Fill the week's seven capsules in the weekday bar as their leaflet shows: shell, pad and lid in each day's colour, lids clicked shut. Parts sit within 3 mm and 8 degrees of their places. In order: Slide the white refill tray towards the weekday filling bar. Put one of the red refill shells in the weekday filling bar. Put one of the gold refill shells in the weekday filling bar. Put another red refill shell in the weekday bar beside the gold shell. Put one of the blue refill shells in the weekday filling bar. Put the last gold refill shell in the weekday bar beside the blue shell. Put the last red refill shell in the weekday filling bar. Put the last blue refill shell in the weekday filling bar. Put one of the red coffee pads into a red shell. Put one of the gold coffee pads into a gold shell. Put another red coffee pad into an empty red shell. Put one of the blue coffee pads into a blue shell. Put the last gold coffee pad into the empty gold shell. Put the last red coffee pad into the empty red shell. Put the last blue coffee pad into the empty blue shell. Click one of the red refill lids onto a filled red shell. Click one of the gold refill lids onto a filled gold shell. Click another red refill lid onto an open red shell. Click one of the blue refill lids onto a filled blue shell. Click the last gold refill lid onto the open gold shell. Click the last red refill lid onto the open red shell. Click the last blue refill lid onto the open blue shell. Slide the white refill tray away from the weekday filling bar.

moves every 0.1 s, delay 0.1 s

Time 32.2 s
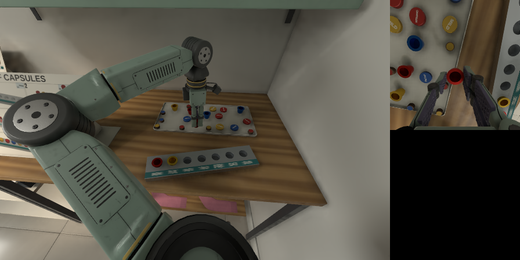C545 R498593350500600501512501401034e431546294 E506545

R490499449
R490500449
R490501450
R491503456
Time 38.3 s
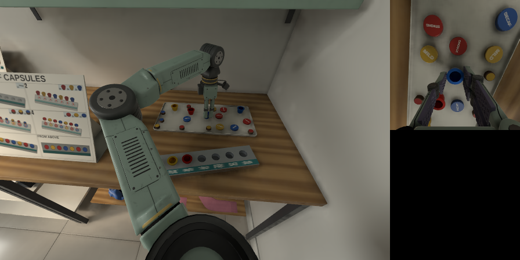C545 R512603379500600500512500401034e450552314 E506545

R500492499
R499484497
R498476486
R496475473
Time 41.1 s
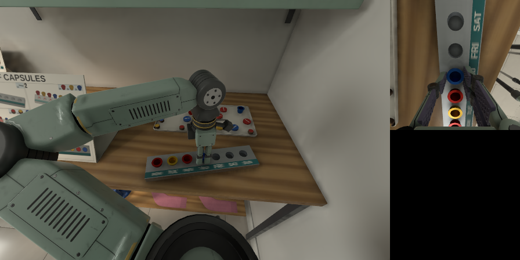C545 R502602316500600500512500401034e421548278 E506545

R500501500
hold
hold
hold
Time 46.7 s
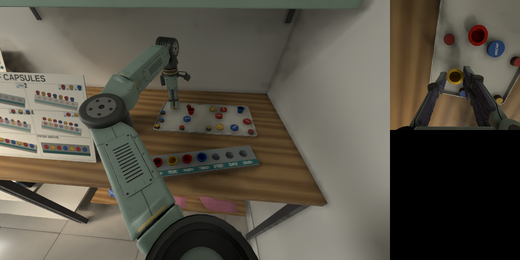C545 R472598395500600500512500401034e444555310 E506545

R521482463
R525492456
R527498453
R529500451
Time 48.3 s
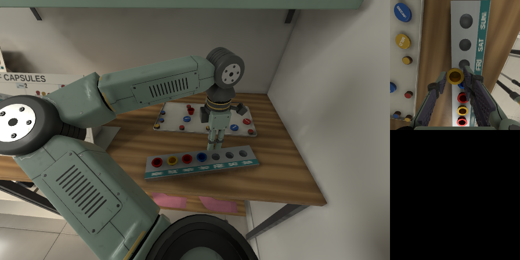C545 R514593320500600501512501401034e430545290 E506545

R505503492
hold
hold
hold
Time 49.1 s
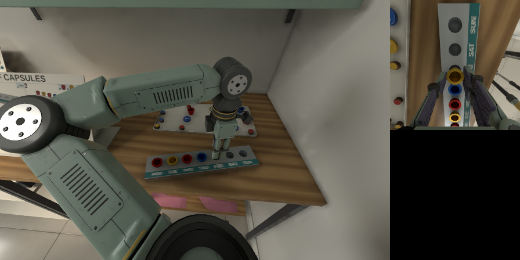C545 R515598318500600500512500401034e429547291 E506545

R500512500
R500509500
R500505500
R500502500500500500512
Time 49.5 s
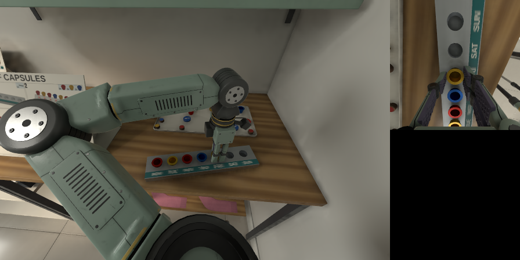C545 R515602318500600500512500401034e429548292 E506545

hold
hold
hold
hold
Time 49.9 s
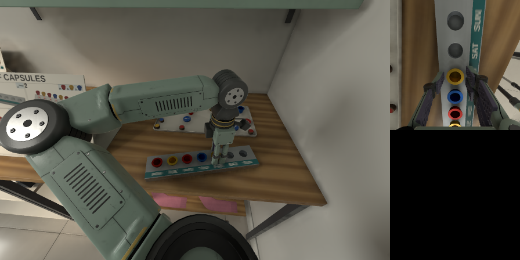C545 R515602318500600500512500401046e429548292 E506545

hold
R500492501
R499484504
R495478515
R490479527
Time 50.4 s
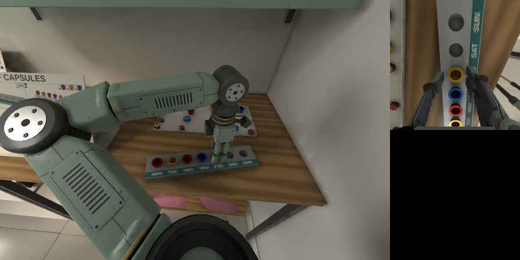C545 R515598319500600500512500401046e430547292 E506545

R487486540
R484494547
R483499549
R483500550501500500500
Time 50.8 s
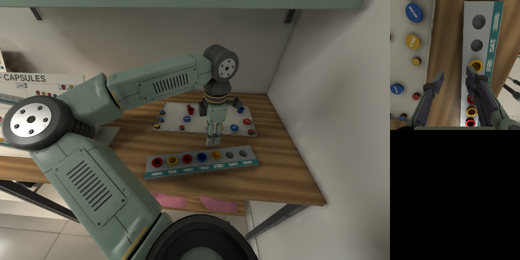C545 R509593336500600499512499401046e431548295 E506545

R483500550
R483501550
R483501550
R483501550
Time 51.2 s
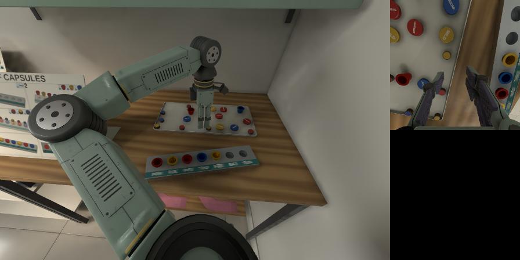C545 R503593357501600499512499401046e436551301 E506545

R483501550
R483502548
R486503542
R488505536
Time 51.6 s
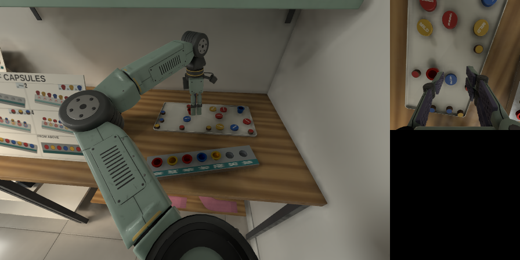C545 R496593378501600499512499401046e443553309 E506545

R492507525
R495507515
R498505507
hold
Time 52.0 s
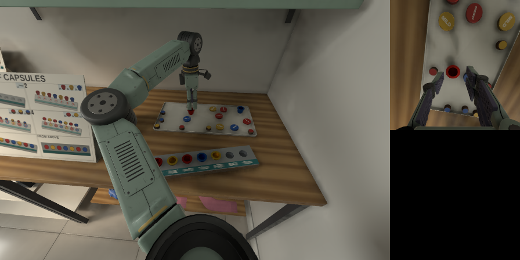C545 R493596387500600499512499401046e447554312 E506545

hold
hold
R500505500
R499510500
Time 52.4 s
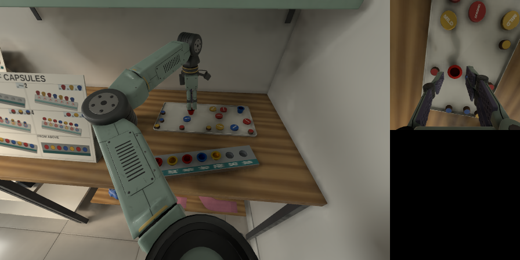C545 R493597387500600500512500401046e446555312 E506545

R499513500
R499512500
R500510500
R500507500
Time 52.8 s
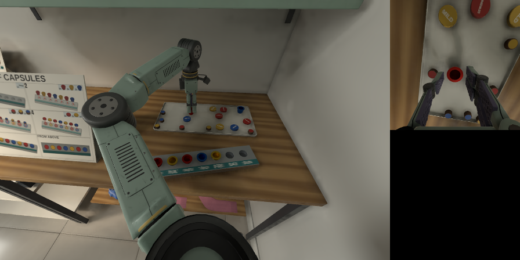C545 R493602387500600500512500401046e445557312 E506545

R500504500
R500502500
hold
R500501500500500500460
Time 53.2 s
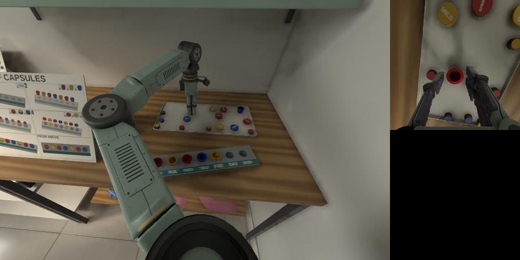C545 R493603387500600500512500401046e445558312 E506545

R500500500500500500460
R500500500500500500460
R500500500500500500460
hold
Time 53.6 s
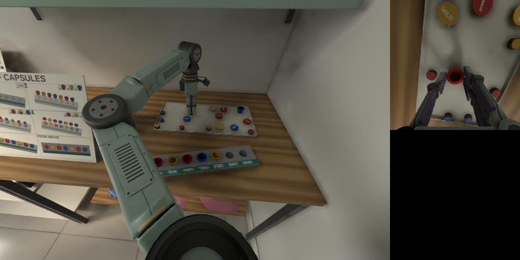C545 R493603387500600500512500401035e445558312 E506545

hold
hold
hold
hold
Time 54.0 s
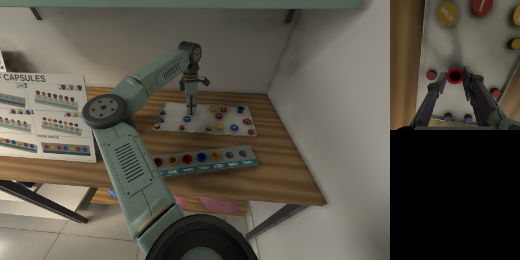C545 R493603387500600500512500401034e445558312 E506545

hold
R500492499
R502483497
R508476487
R514475475
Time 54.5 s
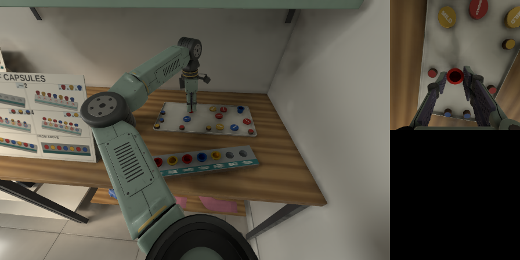C545 R494597385500600500512500401034e445555311 E506545

R520481463
R523491456
R526498452
R526500452
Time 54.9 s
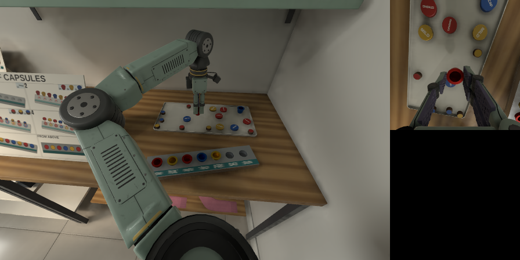C545 R503592367500600501512501401034e440550305 E506545

R527500451
R526500452
R527500451
R526500452
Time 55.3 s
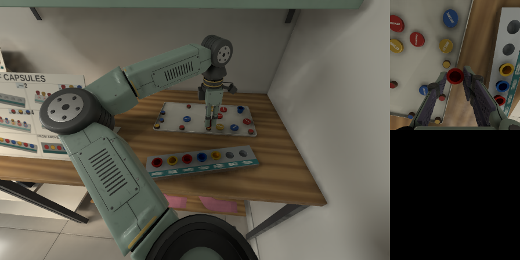C545 R514592346500600501512501401034e437547301 E506545

R526500452
R527501452
R524502457
R520503463
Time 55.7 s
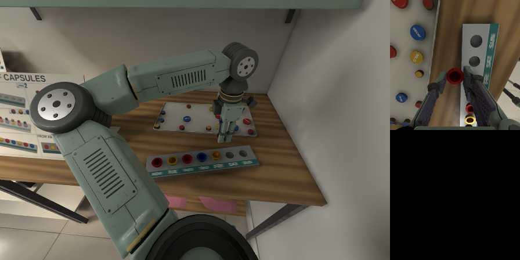C545 R524592327500600501512501401034e439543300 E506545

R515504474e505505508
R509505485e503515512
R505504493e502513510
Re501505504
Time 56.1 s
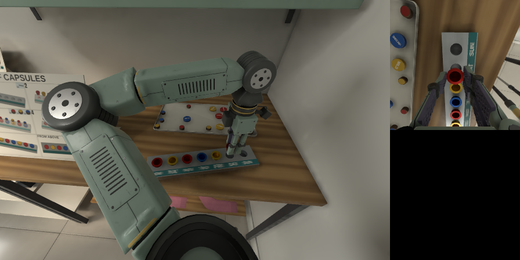C545 R528594319500600500512500401034e440547303 E506545

hold
R500500500
R500501500
R500507500
R500513500
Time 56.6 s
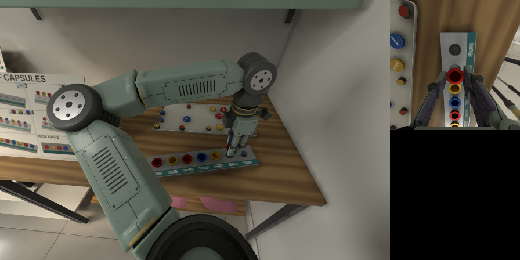C545 R528595319500600500512500401034e440547304 E506545

R500515500
R499515500
R500513500
R500509500
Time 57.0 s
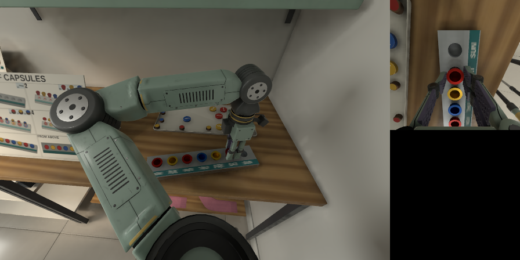C545 R528601319500600500512500401034e439550304 E506545

R500505500
R500502500500500500512
hold
R500501500
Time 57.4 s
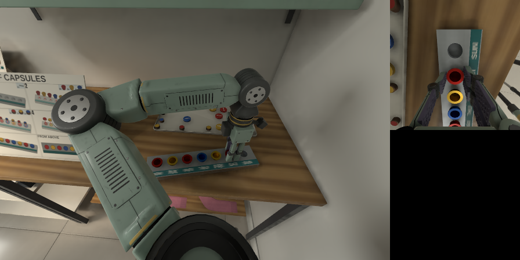C545 R528603319500600500512500401038e439550304 E506545

hold
hold
hold
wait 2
R500492501
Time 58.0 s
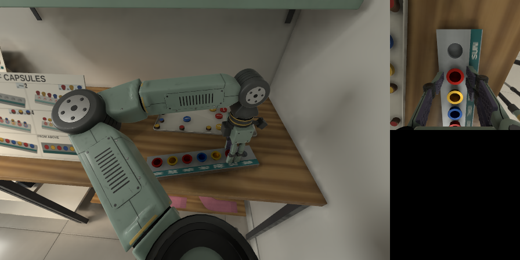C545 R528603319500600500512500401046e439550304 E506545

R501483504
R506478515
R511479529
R515486540
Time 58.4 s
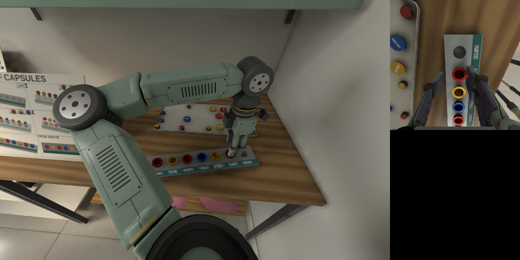C545 R531595326500600500512500401046e443547306 E506545

R518494546
R519499549
R519501550
R519501550
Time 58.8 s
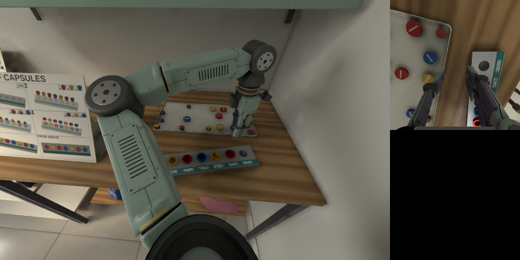C545 R539593346500600499512499401046e456547315 E506545

R519501550
R519501550
R518501549
R518501549
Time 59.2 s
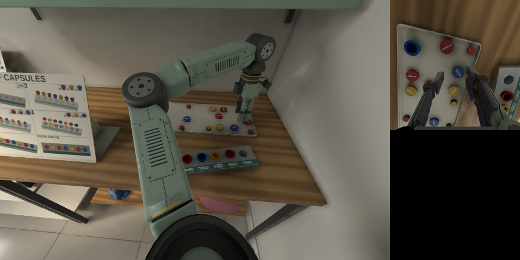C545 R546593364500600499512499401046e467549321 E506545

R518502549
R517504543
R514505536
R509507525
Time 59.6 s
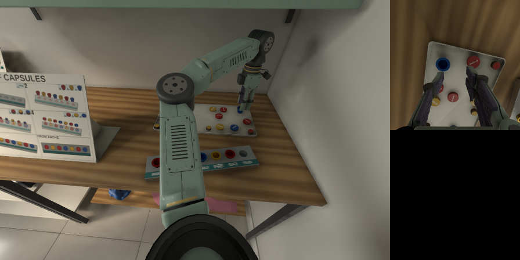C545 R554594384500600499512499401046e488552327 E506545

R506507516
R502505508
R501502503
hold
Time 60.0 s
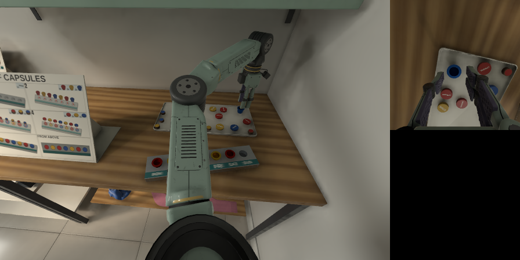C545 R556596389500600500512500401046e492553327 E506545

hold
R500505500
R500510500
R499513501
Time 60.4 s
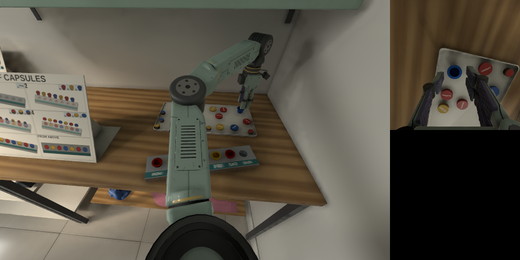C545 R556598389500600500512500401046e492554328 E506545

R500512501
R500510500
R500508500
R500505500
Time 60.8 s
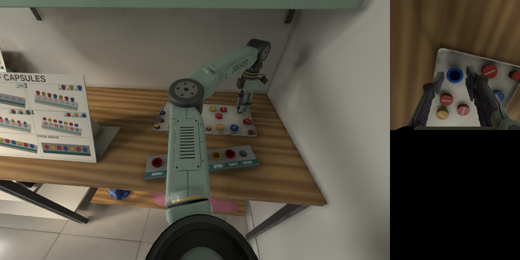C545 R556602389500600500512500401046e490556328 E506545

hold
hold
R500500500500500500460
R500500500500500500460
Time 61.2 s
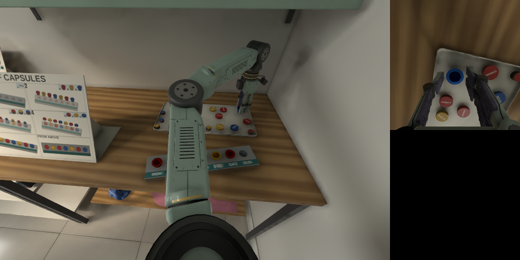C545 R556603389500600500512500401045e490557328 E506545

R500500500500500500460
R500500500500500500461
hold
hold
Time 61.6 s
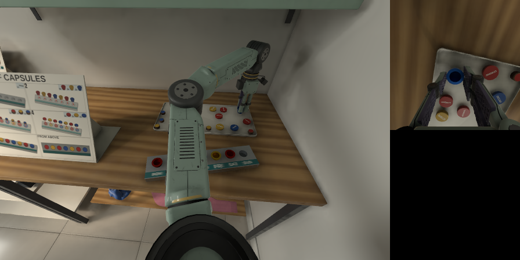C545 R556603389500600500512500401035e490557328 E506545

hold
hold
R500491499
R499482496
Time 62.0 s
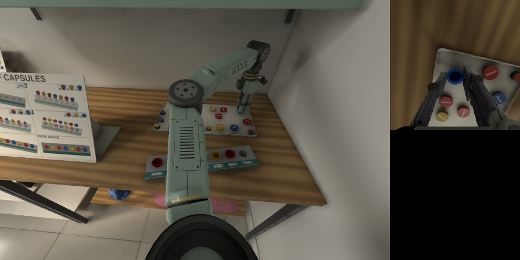C545 R556602389500600500512500401034e490556328 E506545

R497475483
R494475468
R490482456
R489492447
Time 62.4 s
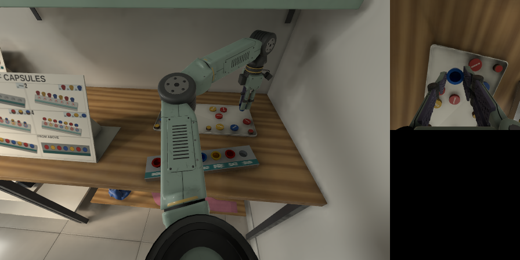C545 R554592377500600501512501401034e481550325 E506545

R488498443
R488500443
R488501442
R489500443
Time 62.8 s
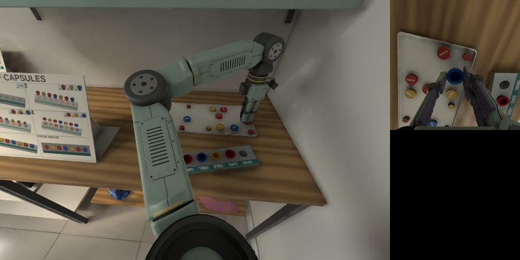C545 R548592353500600501512501401034e465547319 E506545

R489500443
R489501444
R490502449
R491503457
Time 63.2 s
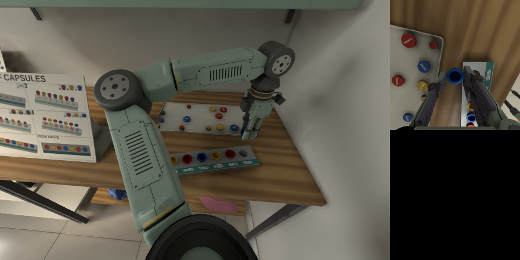C545 R543592330500600501512501401034e455544313 E506545

R494505467
R496505479
R498503491
R500501497
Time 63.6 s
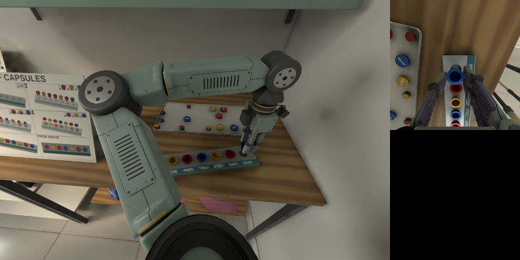C545 R541594321500600500512500401034e452544311 E506545

hold
hold
R500507501
R500513501
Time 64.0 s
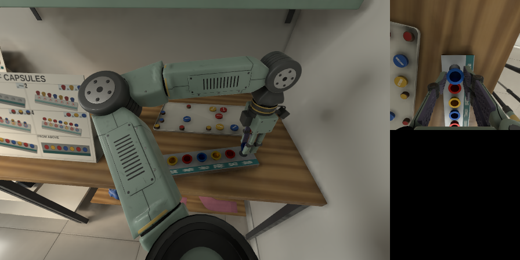C545 R541594320500600500512500401034e452544311 E506545

R500516501
R500515500
R500513500
R500509500
